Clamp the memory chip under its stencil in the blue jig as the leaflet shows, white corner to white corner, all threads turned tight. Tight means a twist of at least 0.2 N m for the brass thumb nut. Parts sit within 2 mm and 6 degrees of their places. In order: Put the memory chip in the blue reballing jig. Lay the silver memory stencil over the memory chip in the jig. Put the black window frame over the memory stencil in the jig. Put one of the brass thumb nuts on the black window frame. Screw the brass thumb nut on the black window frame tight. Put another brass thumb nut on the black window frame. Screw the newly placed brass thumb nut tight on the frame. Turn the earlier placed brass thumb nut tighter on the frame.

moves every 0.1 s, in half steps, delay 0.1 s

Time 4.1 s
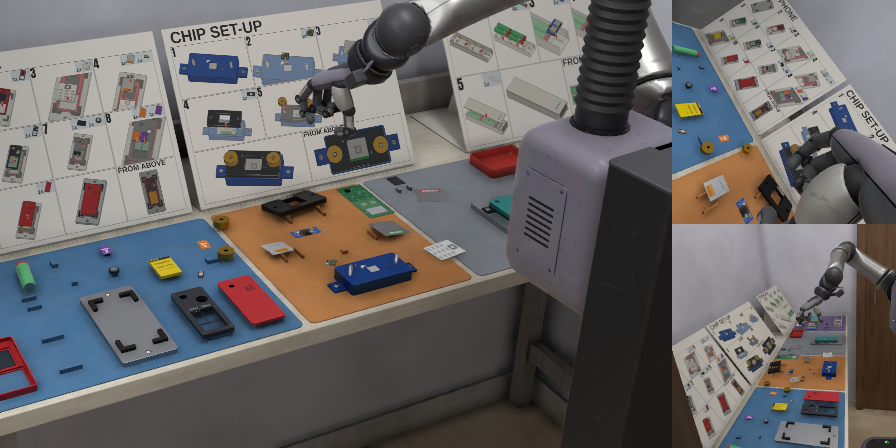C529 R501671617490599496419494558020t514516591i514562592m505537562r492534556e593607632

R522662521488440502500i500497500
R520654521484442498500t500499500
R516640520482446498500t499500500e501584536
R510616515482456498500t499499500i500499500e495572526
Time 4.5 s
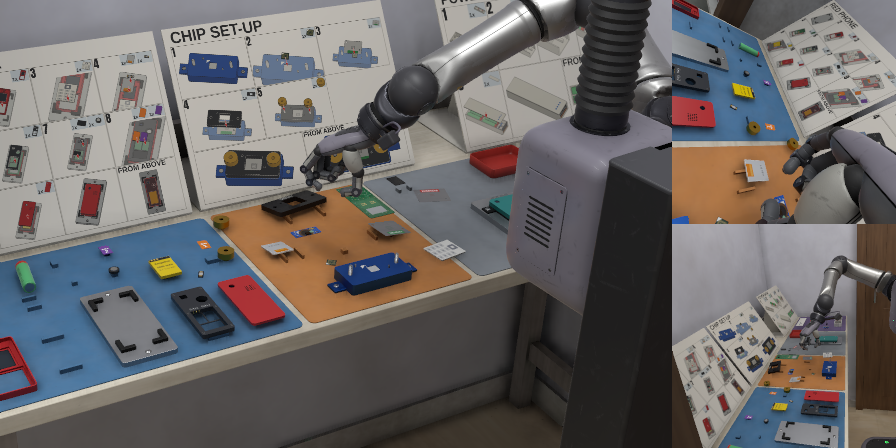C529 R505697620493599484404498528017t514518590i514559592m505537562r492534556e595622640

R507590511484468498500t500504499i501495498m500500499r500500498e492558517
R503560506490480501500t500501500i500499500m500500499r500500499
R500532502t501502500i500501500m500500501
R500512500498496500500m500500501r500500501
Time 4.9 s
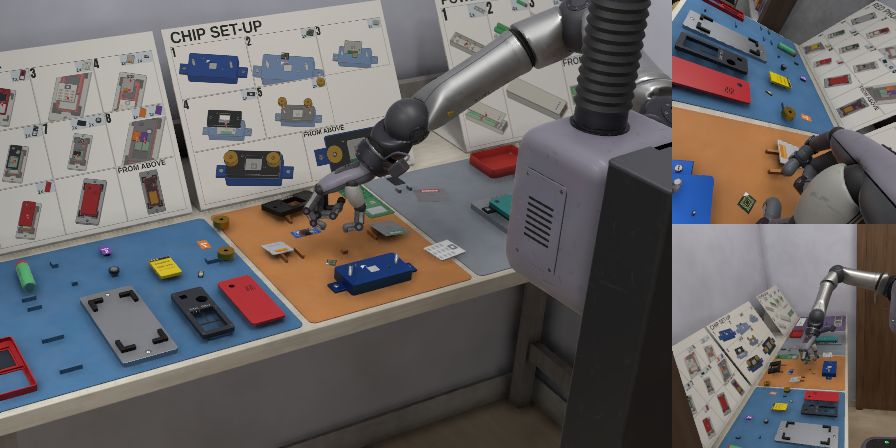C529 R506709621496597476401500514015t514520590i514557591m505537562r492534555e594630643

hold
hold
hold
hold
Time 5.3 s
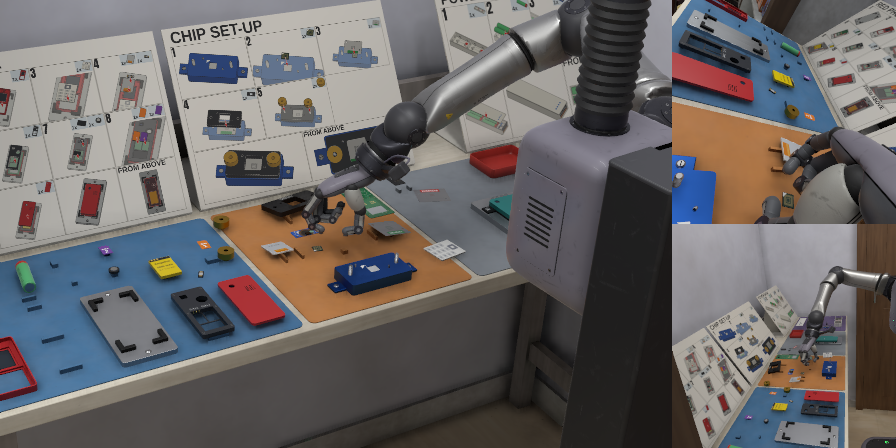C529 R506710621497597476401500513015t514520590i514559591m505537563r492534556e594631643

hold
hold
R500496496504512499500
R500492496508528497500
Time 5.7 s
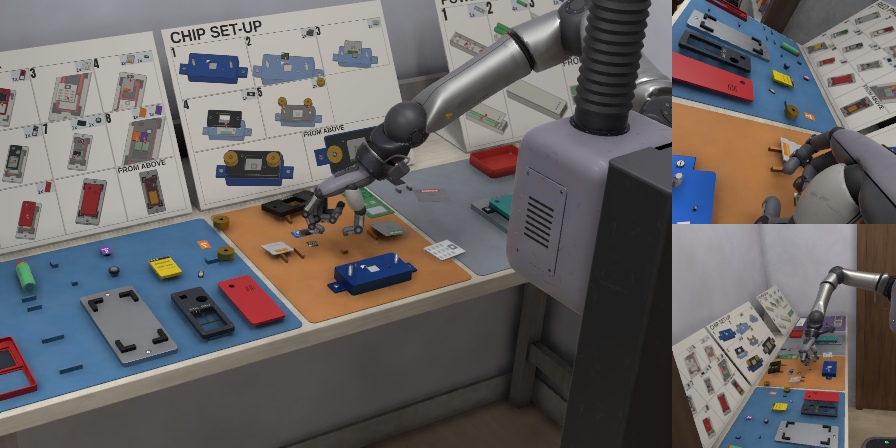C529 R506710621497597476401500515015t514520590i514559591m505537563r492534556e594630642

R498488498513550496500
R496488501514568498500e492512501
R491486507516580502500e482526502
R491488509516586504500e468528498
